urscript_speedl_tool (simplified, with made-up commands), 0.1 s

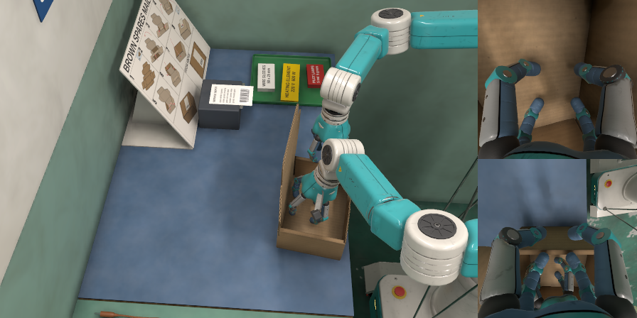R 210 955 810, -2 100 -2, 51 -1 -86, 39, tips 0 -27 123, 26 0 123, 0 25 123, -25 0 124. L 156 1016 700, -26 96 7, -83 -18 -52, 58, tips 0 36 123, 36 0 123, 0 -36 123, -36 0 124. Base. Camera 1821, 0 77 64, 100 0 0

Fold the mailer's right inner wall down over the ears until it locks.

right: speedl(in_tool([0.003, -0.012, -0.099, 0.00, 0.00, 0.00]), a=5)
right: rq_move(157)
right: set_thumb([0.000, -0.032, 0.003])
right: set_index([0.038, 0.000, 0.000])
right: set_middle([0.000, 0.047, -0.009])
right: set_ring([-0.040, 0.000, -0.010])
left: speedl(in_tool([-0.019, 0.013, 0.010, 0.00, 0.00, 0.00]), a=5)
left: rq_move(137)
left: set_thumb([0.000, 0.000, 0.000])
left: set_index([0.000, 0.000, 0.000])
left: set_middle([0.000, 0.000, 0.000])
left: set_ring([0.000, 0.000, 0.000])
set_base([0.000, 0.000, 0.00])
